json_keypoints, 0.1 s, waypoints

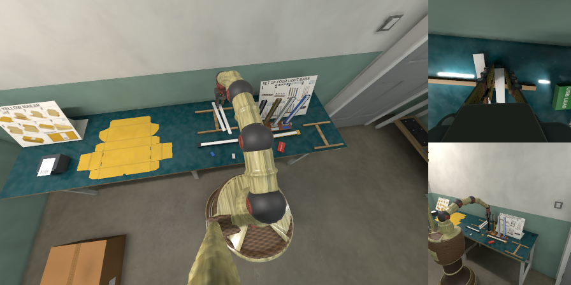R 837 10 768, 5 0 -100, 13 -99 0, 26. Base. Head -9 64. Camera 44 182 1720, 42 -7 -90, -15 -99 0
{"arm": {"points": [831.2, 10.0, 887.9, 834.3, 33.2, 768.0, 840.1, -12.3, 768.1]}, "base": [0.0, 0.0, 0.000], "head": [-0.151, 1.121]}

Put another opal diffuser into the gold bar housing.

{"arm": {"points": [831.1, 9.6, 888.0, 834.6, 27.6, 768.2, 838.9, -6.6, 768.1]}, "base": [0.4, 1.0, 0.000], "head": [-0.141, 1.122]}
